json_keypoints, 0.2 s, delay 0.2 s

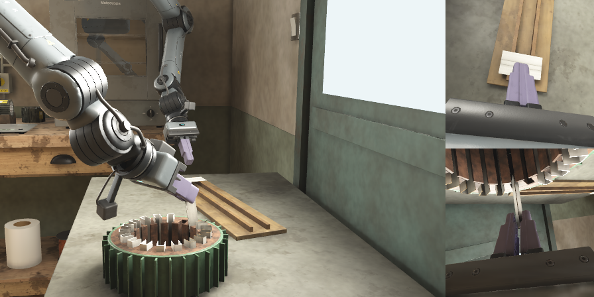R 466 -305 132, 29 78 -56, -94 35 0, 10. L 247 213 77, 49 -51 -71, -72 -69 0, 0. Base. Camera 785 -1033 353, -32 93 -18, 94 33 1
{"right": {"points": [431.2, -397.8, 199.3, 479.6, -309.9, 132.0, 451.8, -299.5, 132.0]}, "left": {"points": [188.1, 273.6, 161.8, 239.8, 205.8, 76.7, 254.2, 219.7, 76.7]}, "base": [0.0, 0.0, 0.000]}

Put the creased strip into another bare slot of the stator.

{"right": {"points": [438.0, -379.3, 190.2, 482.4, -299.2, 111.5, 457.4, -289.9, 111.4]}, "left": {"points": [188.1, 273.4, 161.7, 239.8, 205.6, 76.7, 254.2, 219.5, 76.7]}}
